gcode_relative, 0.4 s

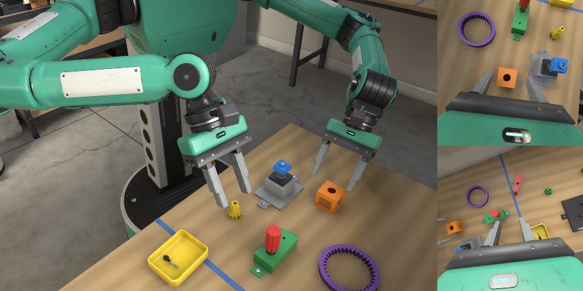R 696 -286 192, 50 3 -86, 4 -100 -1, 42. L 705 -4 78, 11 -51 -85, -98 -21 0, 74. Base. Camera 1026 -559 630, -63 47 -62, 59 81 0

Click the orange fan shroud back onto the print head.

T2 G91 G1 X7.6 Y-7.0 Z-32.5 A-0.4 B0.3 C0.0 S74.1
